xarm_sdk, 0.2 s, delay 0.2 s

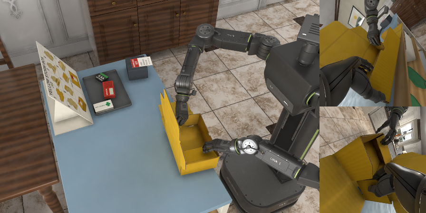R 577 -122 869, 43 -1 -90, 9 100 4, 0, tips 10 34 104, 17 44 105, 5 43 105, -10 42 102, -25 42 92. L 504 101 885, 28 -12 -95, -60 75 -27, 68, tips 12 0 104, 18 -78 105, 3 -81 105, -11 -79 102, -24 -80 90. Base. Camera 1000 731 2046, -24 -62 -74, -93 37 -1
right.set_servo_cartesian([577.5, -121.7, 868.6, 177.6, 25.4, 173.7])
right.set_gripper_position(0)
right.move_thumb(10.0, 33.7, 103.6)
right.move_index(17.2, 43.8, 104.8)
right.move_middle(5.3, 42.9, 104.9)
right.move_ring(-10.0, 42.4, 102.0)
right.move_little(-25.3, 41.7, 92.2)
left.set_servo_cartesian([503.6, 101.3, 885.5, -164.3, 8.0, -139.2])
left.set_gripper_position(714)
left.move_thumb(12.3, 0.4, 104.4)
left.move_index(18.0, -78.3, 105.4)
left.move_middle(3.4, -81.4, 104.8)
left.move_ring(-10.6, -79.0, 102.0)
left.move_little(-23.5, -79.6, 90.0)
base.move(0.0, 0.0, 0.0)

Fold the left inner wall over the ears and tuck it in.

right.set_servo_cartesian([576.7, -121.8, 866.2, 177.7, 25.0, 173.8])
right.move_thumb(15.1, 63.7, 86.6)
right.move_index(16.2, 25.9, 94.9)
right.move_middle(3.8, 32.9, 99.6)
right.move_ring(-9.6, 39.6, 100.7)
right.move_little(-24.8, 40.4, 91.8)
left.set_servo_cartesian([523.4, 112.0, 881.8, -167.8, 8.1, -152.8])
left.set_gripper_position(689)
left.move_thumb(12.4, 0.3, 104.4)
left.move_index(17.3, -78.4, 105.4)
left.move_middle(3.4, -76.4, 105.8)
left.move_ring(-10.7, -79.5, 102.1)
left.move_little(-23.4, -79.8, 90.1)
base.move(0.0, 0.1, 0.0)
